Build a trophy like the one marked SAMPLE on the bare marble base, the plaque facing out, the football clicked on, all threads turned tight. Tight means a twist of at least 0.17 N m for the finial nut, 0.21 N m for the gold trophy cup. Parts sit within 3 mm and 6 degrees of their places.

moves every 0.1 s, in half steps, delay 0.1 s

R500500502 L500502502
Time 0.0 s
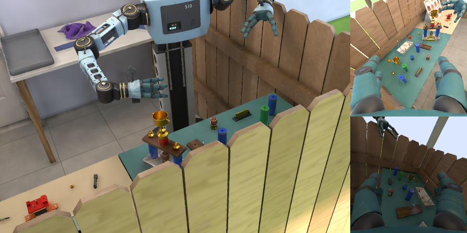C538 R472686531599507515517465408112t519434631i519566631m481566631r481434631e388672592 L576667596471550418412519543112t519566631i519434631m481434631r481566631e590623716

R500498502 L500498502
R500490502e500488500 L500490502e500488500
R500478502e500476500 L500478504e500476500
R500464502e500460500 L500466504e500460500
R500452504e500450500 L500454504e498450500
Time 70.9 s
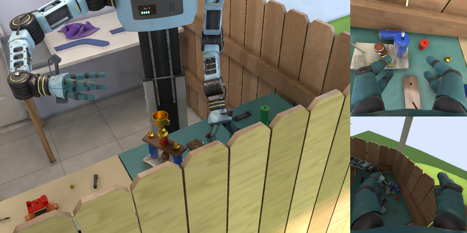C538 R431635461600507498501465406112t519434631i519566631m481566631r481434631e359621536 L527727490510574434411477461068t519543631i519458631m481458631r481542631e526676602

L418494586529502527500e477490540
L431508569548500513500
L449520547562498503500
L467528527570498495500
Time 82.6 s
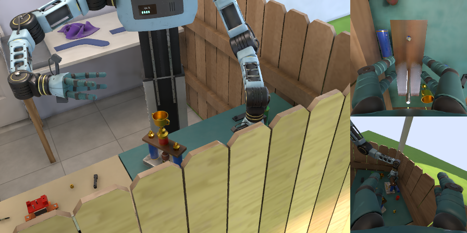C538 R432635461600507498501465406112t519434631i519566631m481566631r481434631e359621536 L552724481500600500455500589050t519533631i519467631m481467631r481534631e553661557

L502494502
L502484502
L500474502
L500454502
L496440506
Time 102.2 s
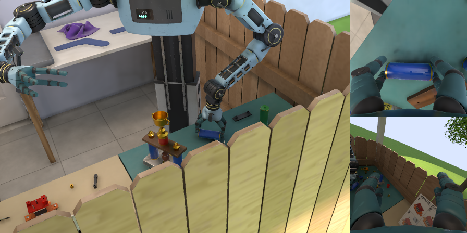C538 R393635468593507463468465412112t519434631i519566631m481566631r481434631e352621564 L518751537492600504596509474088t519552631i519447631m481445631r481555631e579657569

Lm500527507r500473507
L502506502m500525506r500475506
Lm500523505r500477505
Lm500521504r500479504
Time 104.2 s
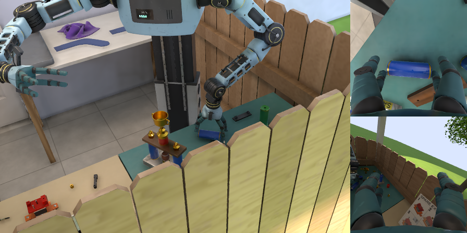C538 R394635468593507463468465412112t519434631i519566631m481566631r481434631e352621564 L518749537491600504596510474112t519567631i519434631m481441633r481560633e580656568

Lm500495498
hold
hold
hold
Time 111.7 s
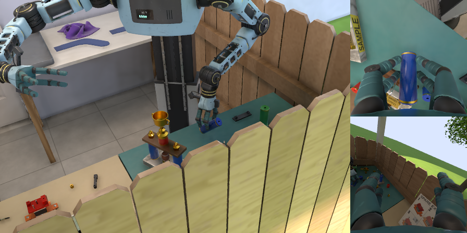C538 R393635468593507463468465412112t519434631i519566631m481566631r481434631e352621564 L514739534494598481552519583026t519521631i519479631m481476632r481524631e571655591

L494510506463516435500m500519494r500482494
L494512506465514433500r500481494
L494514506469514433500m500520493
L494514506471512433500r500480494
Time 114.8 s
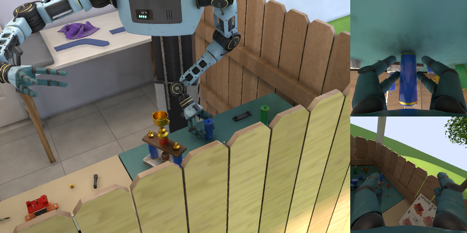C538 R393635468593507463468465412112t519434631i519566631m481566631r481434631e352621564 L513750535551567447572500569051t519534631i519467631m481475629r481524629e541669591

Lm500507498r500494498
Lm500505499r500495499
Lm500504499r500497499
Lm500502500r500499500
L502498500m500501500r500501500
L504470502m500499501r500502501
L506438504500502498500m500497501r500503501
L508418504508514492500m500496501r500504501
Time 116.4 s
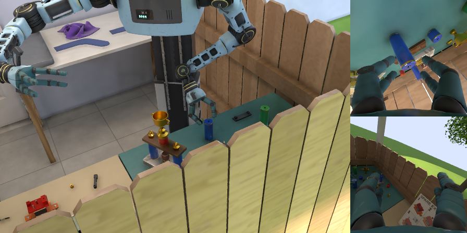C538 R393635468593507463468465412112t519434631i519566631m481566631r481434631e352621564 L514732535539571442588453503052t519534631i519466631m481466631r481534631e557663592

L504496502537590445500
L504496502535592443500
L504496502531592443500
L504494502529594441500
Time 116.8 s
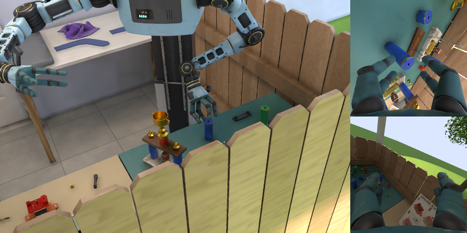C538 R393635468593507463468465412112t519434631i519566631m481566631r481434631e352621564 L514731535531573439558434452052t519534631i519466631m481466631r481534631e565662586

L504496502527594441500
L506496502523594440500
L506496502521592440500
L506496502517592440500
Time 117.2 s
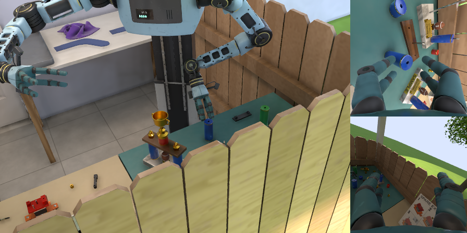C538 R393635468593507463468465412112t519434631i519566631m481566631r481434631e352621564 L515730536521573435501434425052t519534631i519466631m481466631r481534631e572660580

L504494502515592438500
L504494502511594438500
L504496502509594436500
L504496502507592436500
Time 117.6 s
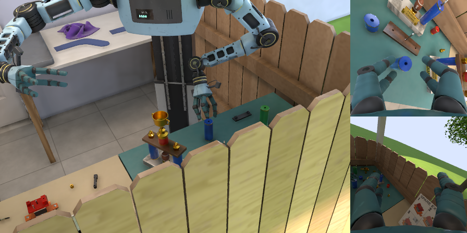C538 R393635468593507463468465412112t519434631i519566631m481566631r481434631e352621564 L515728536512573433442450436052t519534631i519466631m481466631r481534631e577658573

L506494502505592436500
L506494502501590436500
L508496504499586438500
L510512504497566452500
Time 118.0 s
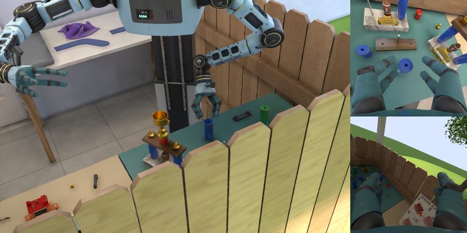C538 R393635468593507463468465412112t519434631i519566631m481566631r481434631e352621564 L515727536503572430405481476052t519534631i519466631m481466631r481534631e581655567

L512528506497544466500
L510528506498524482500
hold
hold
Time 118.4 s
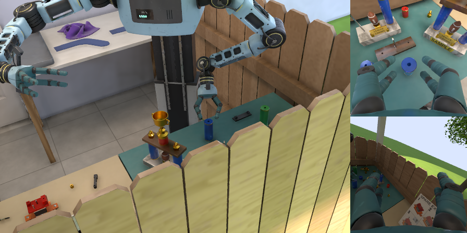C538 R394635468593507463468465412112t519434631i519566631m481566631r481434631e352621564 L516730536499570429400500501052t519534631i519466631m481466631r481534631e582654564

hold
hold
L500516504t500499500i500501500m500501500r500499500
L500530506502498502500
L500542506
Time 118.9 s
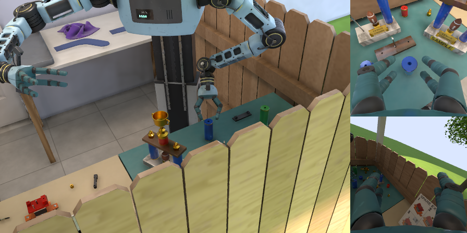C538 R393635468593507463468465412112t519434631i519566631m481566631r481434631e352621564 L517732536498570429400500502051t519534631i519466631m481466631r481534631e582654564

L500546506
L502544504
L500538504
L502526502
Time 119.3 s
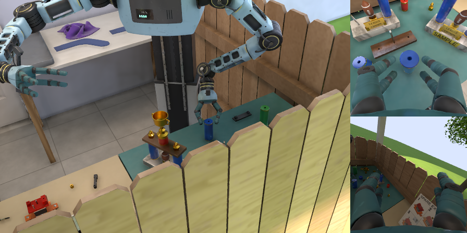C538 R393635468593507463468465412112t519434631i519566631m481566631r481434631e352621564 L516739537499571429400499502050t519533631i519467631m481467631r481533631e580657565

hold
L502506502
hold
hold
Lt500489500i500511500m500511500r500489500
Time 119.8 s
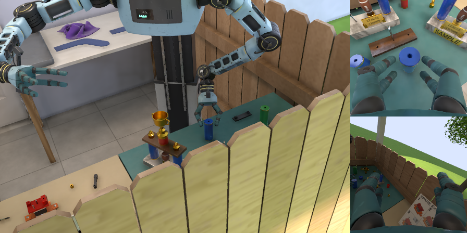C538 R393635468593507463468465412112t519434631i519566631m481566631r481434631e352621564 L516741537498571430400499501050t519533631i519467631m481467631r481533631e578658565

Lt500493499i500511498m500510498r500489498
Lt500497500i500504500m500504500r500496500
Lt500498500i500502500m500502500r500497500
Lt500487497i500517496m500517496r500483495
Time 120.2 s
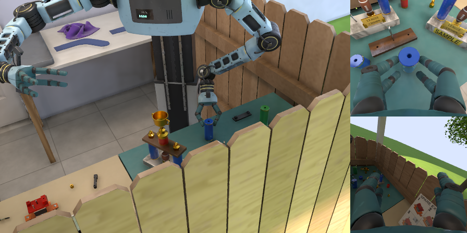C538 R393635468593507463468465412112t519434631i519566631m481566631r481434631e352621564 L516741537498571430400499502037t519527631i519474631m481474630r481525631e578658565

Lt500478492i500532487m500531487r500468486
Lt500475489i500538481m500534482r500466482
Lt500480492i500532485m500517491r500483491
Lt500482495i500528489m500507498r500493498
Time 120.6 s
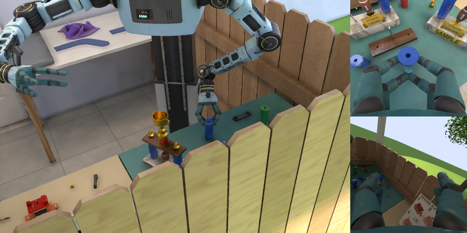C538 R393635468593507463468465412112t519434631i519566631m481566631r481434631e352621564 L516741537498571430400499502030t519523630i519476631m481494624r481505624e578658565

Lt500486497i500523492m500503500r500498500
L502484500500496504500t500489498i500520494m500500501r500501501
L502454494500488514500t500491498i500515496m500496502r500504502
L504428482501470532500t500493499i500512497m500494503r500507503
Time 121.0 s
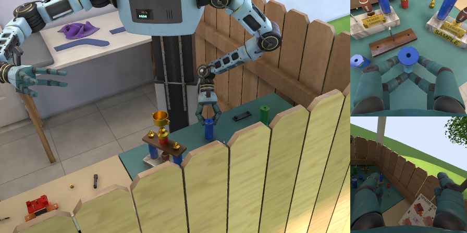C538 R393635468593507463468465412112t519434631i519566631m481566631r481434631e352621564 L516739537498571430400498501031t519523631i519476631m481493626r481507626e579658565

L503416462501448554500t500495499i500509498m500492503r500508503
L505418446501430572500i500508499m500492503r500508503
L505426438502420584500t500496499i500506499m500493502r500507502
L505436436504416588500t500497500i500506499m500495501
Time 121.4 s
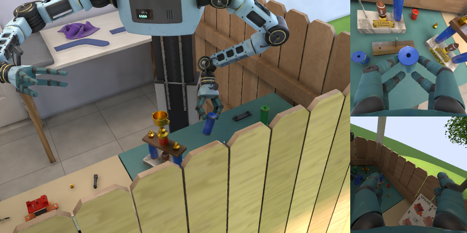C538 R394635468593507463468465412112t519434631i519566631m481566631r481434631e352621564 L517726531497572430409470472033t519524631i519475631m481484630r481515629e584652563

L505442438504416588500i500505499m500496501r500504501
L505448442504416588500
L505450444506416588500
L503460446506416588500t500497499
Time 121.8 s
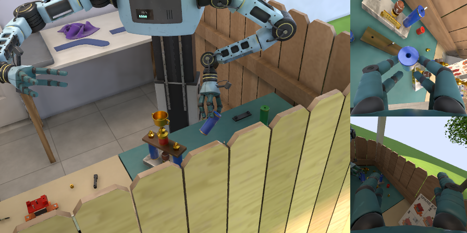C538 R394635468593507463468465412112t519434631i519566631m481566631r481434631e352621564 L518716521495572431456436437033t519524632i519475631m481480631r481519630e589646561

L501474446508416586500i500504499m500499500r500501500
L499484446508416586500t500498499m500498500
L499490446508416586500t500497499i500505499m500499500
L499490444508416588500t500495499i500509498m500503499r500497499
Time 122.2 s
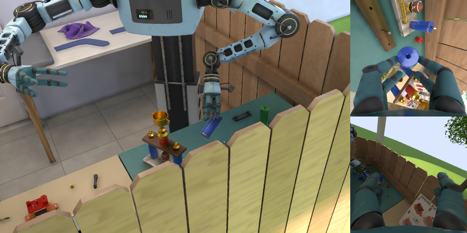C538 R394635468593507463468465412112t519434631i519566631m481566631r481434631e352621564 L518712511492572431523434429034t519524631i519474631m481479631r481520630e591643559

L501488442510416588500t500493498i500513496m500508497r500493498
L503486442512416588500t500492498i500514496m500508497r500492498
L503482440512416588500t500494499i500511497m500504499r500496499
L505480440514416586500t500495499i500508498m500499500r500501500
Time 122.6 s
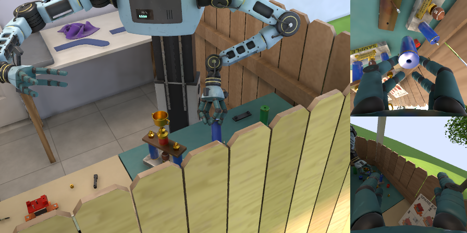C538 R394635468593507463468465412112t519434631i519566631m481566631r481434631e352621564 L517710502490572431580464451030t519523631i519476631m481485628r481514629e591643560

L511476438514416586500t500496499i500506498m500496501r500504501
L519474440514416586500t500497500i500505499m500495502r500505502
L527472441514414586500i500504499
L539472447514414586500t500498499m500497501r500503501
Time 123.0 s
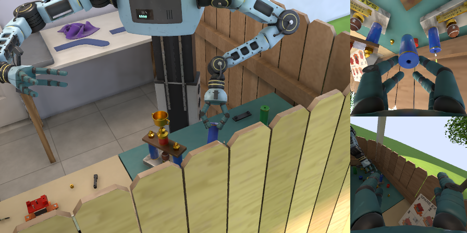C538 R394635468593507463468465412112t519434631i519566631m481566631r481434631e352621564 L519706491488572432599512495032t519524631i519476631m481482630r481517630e591643562

L553474455516416586500i500504499
L563476467516416586500i500503499m500498500r500502500
L572480481516416586500t500497500i500505499m500500499r500500499
L578482493518414584500t500494499i500510498m500505499r500495499
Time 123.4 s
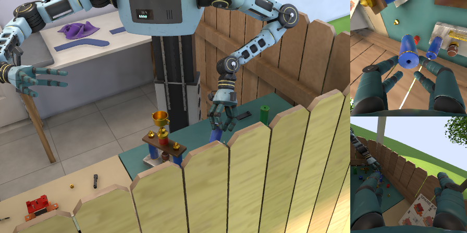C538 R394635468593507463468465412112t519434631i519566631m481566631r481434631e352621564 L527701484485572432573554541032t519524631i519476631m481480630r481520630e591641568

L580486504518414584500t500491498i500515496m500510497r500490497
L580486514518416584500i500514496
L578486521520416584500t500492498i500511497m500503499r500497499e452500601
L577484527520416584500t500494499i500508498m500497501r500503501e428516605
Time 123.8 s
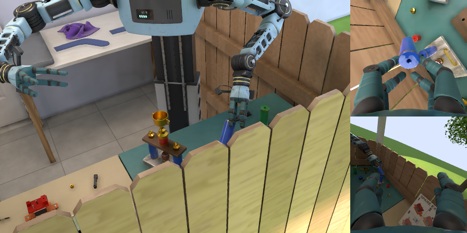C538 R394635468593507463468465412112t519434631i519566631m481566631r481434631e352621564 L540699484482572433514570571030t519523631i519477631m481488628r481511628e588639583

L575482529522414584500t500495499i500506499m500495502r500505502e400540604
L571480533522414582500t500496499i500505499m500494502r500506502e374558592
L565478535522416584500t500497499i500505499e353574571
L569486531522418584500i500504499m500496501r500504501e355582537
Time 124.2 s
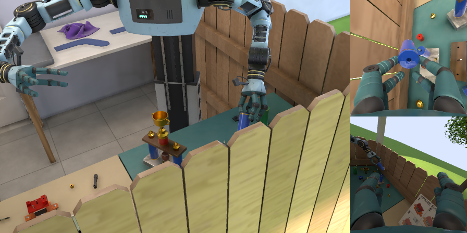C538 R394635468593507464468465412112t519434631i519566631m481566631r481434631e352621564 L552695489481572433448551569031t519523631i519476631m481483630r481516630e574644599

L576502525522420584500t500498500e390572506
L576522517521430572500i500503499m500497501e432552487
L562542511517446556500i500504499m500499500e466534483
L542546505511464534500m500499500r500501500
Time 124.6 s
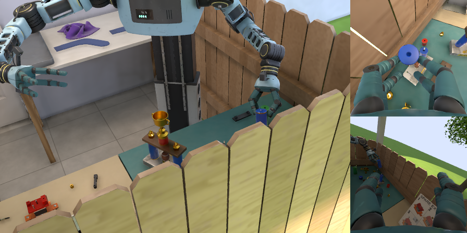C538 R393635468593507463468465412112t519434631i519566631m481566631r481434631e352621564 L564695493478571433409511541031t519524631i519476631m481480630r481519630e555655603

Li500503499
L508516504502492506500r500501500
L502506502m500499500
Li500502500
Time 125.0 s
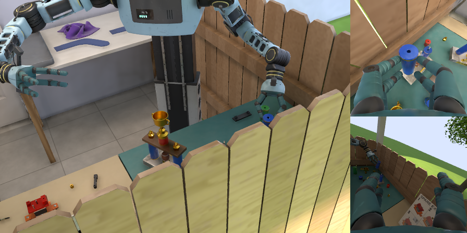C538 R394635468593507463468465412112t519434631i519566631m481566631r481434631e352621564 L568700493478571433405499530030t519523631i519477631m481479630r481520630e553658601

Lr500501500
hold
L502502502
hold
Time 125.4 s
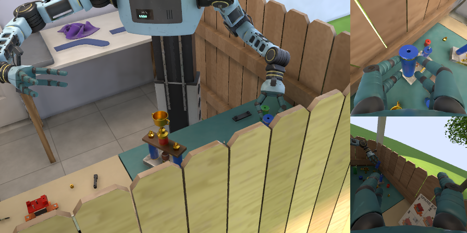C538 R394635468593507463468465412112t519434631i519566631m481566631r481434631e352621564 L568700493478571433405499530030t519523631i519477631m481478630r481521631e553658601

L502502504494500502500
L502504504488500504500
L504506506480500506500
L504506508474500508500
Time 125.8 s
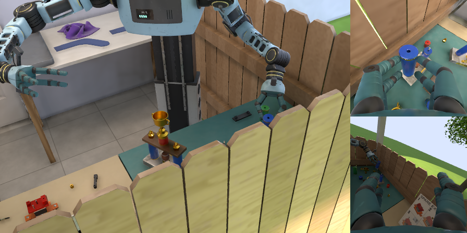C538 R394635468593507463468465412112t519434631i519566631m481566631r481434631e352621564 L568700493477568430405499530030t519523631i519477631m481478630r481521631e552658602

L506506508470500509500
L506506508470500509500
L504506506476500506500
L504506504482498504500
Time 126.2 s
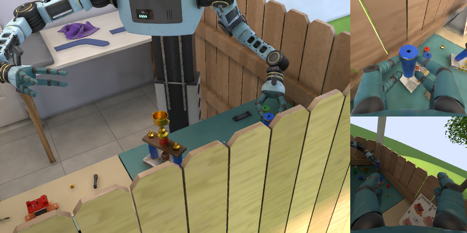C538 R394635468593507463468465412112t519434631i519566631m481566631r481434631e352621564 L568701494474555421405500531030t519523631i519477631m481478630r481521631e547658603

L502504504488498504500
hold
hold
hold
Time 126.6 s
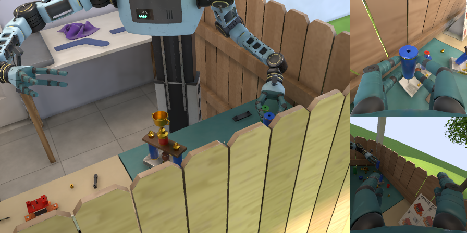C538 R394635468593507463468465412112t519434631i519566631m481566631r481434631e352621564 L569701494474549417405500530030t519523631i519477631m481478630r481521631e544659603

L502504502
hold
hold
hold
hold
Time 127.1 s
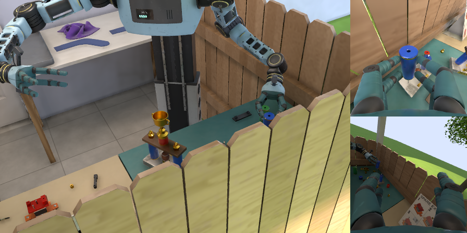C538 R394635468593507463468465412112t519434631i519566631m481566631r481434631e352621564 L569701494474549417405499530030t519523631i519477631m481478630r481521631e544659603

L500502498
L500504494500502500500
L500508492
L500510494
hold
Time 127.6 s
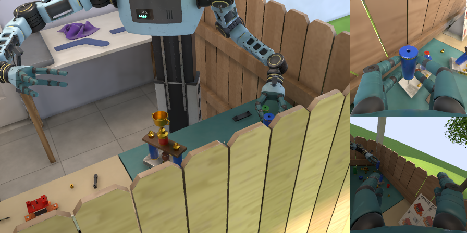C538 R393635468593507463468465412112t519434631i519566631m481566631r481434631e352621564 L568702493473549417405499530030t519523631i519477631m481478630r481521631e544660603

hold
hold
L502506502
L502510500
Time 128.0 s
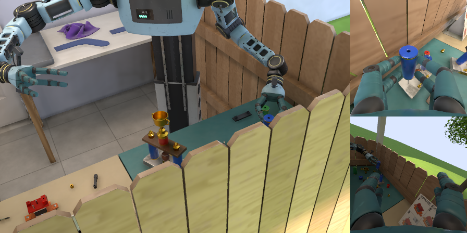C538 R394635468593507463468465412112t519434631i519566631m481566631r481434631e352621564 L568702492473549417405499531030t519523631i519477631m481478630r481521631e545660602

L502512500
L502514500
L502514502
L502514502
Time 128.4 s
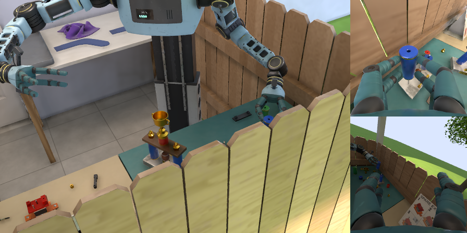C538 R394635468593507463468465412112t519434631i519566631m481566631r481434631e352621564 L568704492473549417405499531030t519523631i519477631m481478630r481521631e545661601

hold
hold
hold
hold
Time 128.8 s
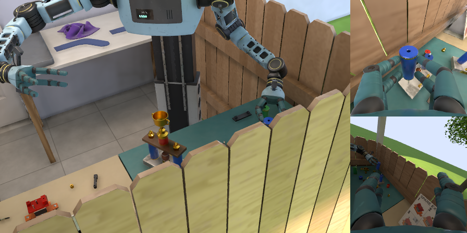C538 R394635468593507463468465412112t519434631i519566631m481566631r481434631e352621564 L568705492473549417405499531030t519523631i519477631m481478630r481521631e544661601

L502506504
L502512506
L502518510
L502524510
L502530510
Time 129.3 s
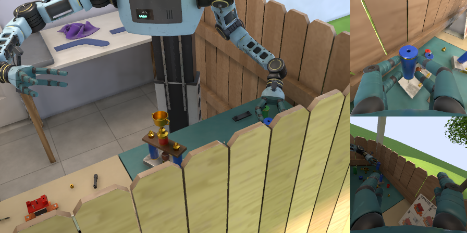C538 R394635468593507463468465412112t519434631i519566631m481566631r481434631e352621564 L569706493473549417405500531030t519523631i519477631m481478630r481521631e544661601

L502540510
L502556506
L502570504
L502580502
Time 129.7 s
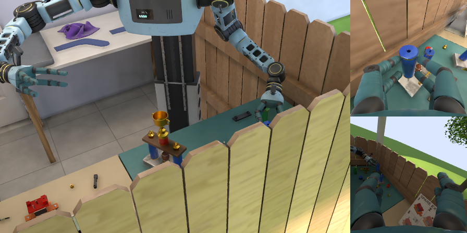C538 R394635468593507463468465412112t519434631i519566631m481566631r481434631e352621564 L569712494473549417405499531030t519523631i519477631m481478630r481521631e543662600

L502584504
L502586502
L502584502
L500568502
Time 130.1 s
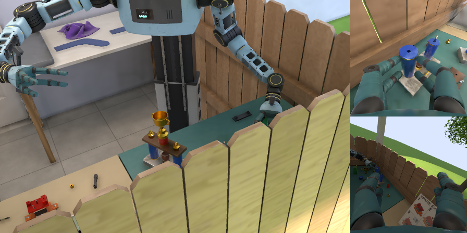C538 R394635468593507463468465412112t519434631i519566631m481566631r481434631e352621564 L569725494473549417405499531030t519523631i519477631m481478630r481521631e542666594

L500546502
L500526502
L502512500
hold
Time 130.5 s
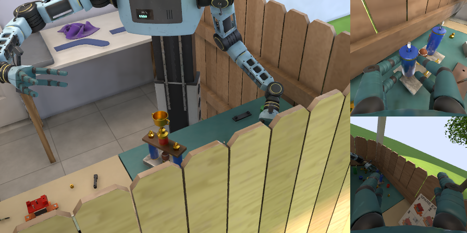C538 R394635468593507463468465412112t519434631i519566631m481566631r481434631e352621564 L569734494473549417405499531030t519523631i519477631m481478630r481521631e541669590

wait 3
Lt500499500i500501500
Lt500499500i500499500
Lt500502500i500498500m500498500r500502500
Lt500505500i500496500m500495500r500505500
Lt500511500i500490500m500489500r500511500
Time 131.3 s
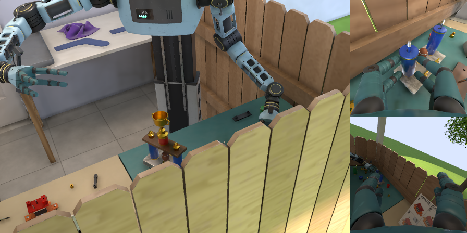C538 R393635468593507463468465412112t519434631i519566631m481566631r481434631e352621564 L569734494473549417405500531032t519524632i519476631m481478630r481521631e541669590

Lt500518500i500483500m500482501r500519501
Lt500514500
Lm500490500r500511500
hold
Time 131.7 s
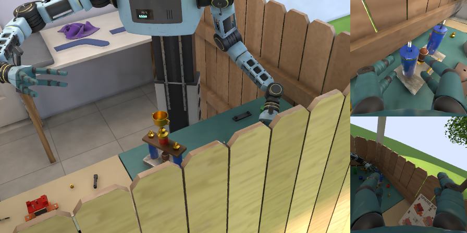C538 R394635468593507463468465412112t519434631i519566631m481566631r481434631e352621564 L569734494473549417405499531062t519540632i519462631m481463631r481537632e541669590

hold
L494496516m500499500
L479484542502500498500m500499500
L463472571512506486500
